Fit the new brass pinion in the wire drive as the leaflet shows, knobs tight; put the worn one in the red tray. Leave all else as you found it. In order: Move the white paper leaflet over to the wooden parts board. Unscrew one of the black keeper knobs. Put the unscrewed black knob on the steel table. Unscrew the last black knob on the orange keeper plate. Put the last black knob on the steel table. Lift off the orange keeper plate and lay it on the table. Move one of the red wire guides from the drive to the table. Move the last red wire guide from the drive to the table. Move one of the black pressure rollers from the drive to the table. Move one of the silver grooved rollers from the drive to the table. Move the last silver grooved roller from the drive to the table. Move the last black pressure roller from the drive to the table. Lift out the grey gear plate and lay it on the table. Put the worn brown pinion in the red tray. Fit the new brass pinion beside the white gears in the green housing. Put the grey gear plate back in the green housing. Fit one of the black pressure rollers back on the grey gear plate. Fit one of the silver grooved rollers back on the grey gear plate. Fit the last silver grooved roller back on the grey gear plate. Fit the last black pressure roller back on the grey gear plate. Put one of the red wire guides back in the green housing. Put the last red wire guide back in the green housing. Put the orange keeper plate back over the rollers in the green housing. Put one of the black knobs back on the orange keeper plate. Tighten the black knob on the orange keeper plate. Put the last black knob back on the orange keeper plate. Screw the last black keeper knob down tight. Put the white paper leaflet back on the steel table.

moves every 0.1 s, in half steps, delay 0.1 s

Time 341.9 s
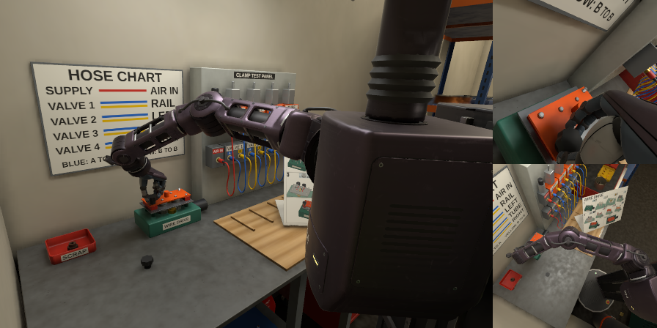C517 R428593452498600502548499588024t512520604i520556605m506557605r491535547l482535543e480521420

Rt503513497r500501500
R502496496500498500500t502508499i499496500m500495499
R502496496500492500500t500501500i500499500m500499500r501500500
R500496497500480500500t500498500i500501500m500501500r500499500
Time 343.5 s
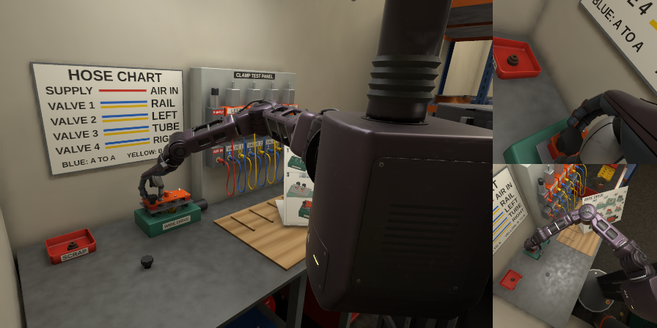C517 R429593452500600498404500528037t512514604i520564606m506564605r492534554l482533549e514525444

R500498500500426503500l500500501
R499498498498424501500
R499498498500414500500e460548480
R499498496500404500500
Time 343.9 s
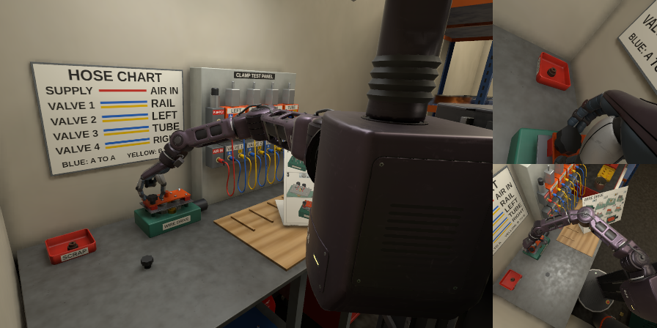C517 R428592453500600498402500478037t512514604i520564606m506564605r492533555l482533550e512529443

R502502496498426501500
hold
R502496496501490502500
hold
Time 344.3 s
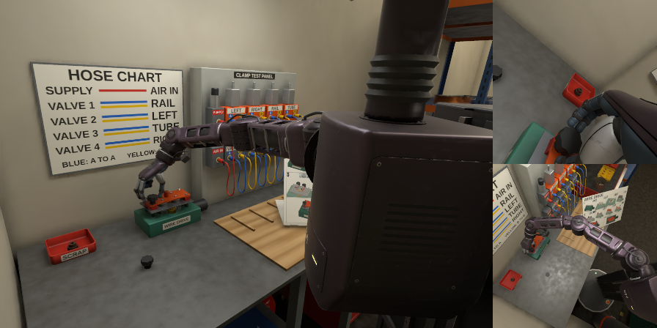C517 R428593452501600497419499441037t512514604i520564606m506564605r492533555l482533550e502536438

hold
Rt501505500i500494500m500496500
R500500497500502500500
R500500497500504500500m500496500
